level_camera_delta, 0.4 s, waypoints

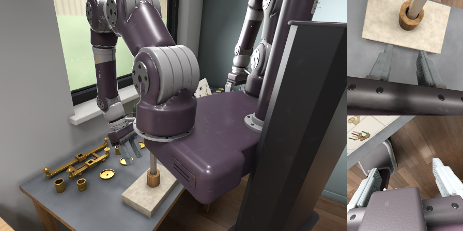R 312 343 917, 0 100 0, 81 0 58, 94. L -120 469 589, 41 88 -25, -47 -4 -88, 44. Base. Camera 582, 2 44 90, 100 -5 0

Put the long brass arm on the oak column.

R500500500500500500500 L401506541507434511500 B500500500
